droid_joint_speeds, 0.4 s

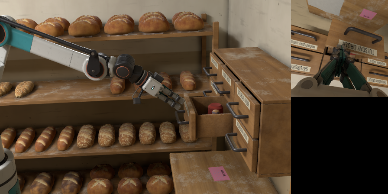R joints 9 25 111 18 41 -24, 854 -78 468, 77 8 -63, -11 99 -1, 0. Torso joints 262. Camera 728 -1412 958, 0 95 -33, 100 -2 -5

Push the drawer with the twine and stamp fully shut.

[0.18, 0.12, 0.48, 0.62, 0.02, -0.72, 1.00, 0.000]
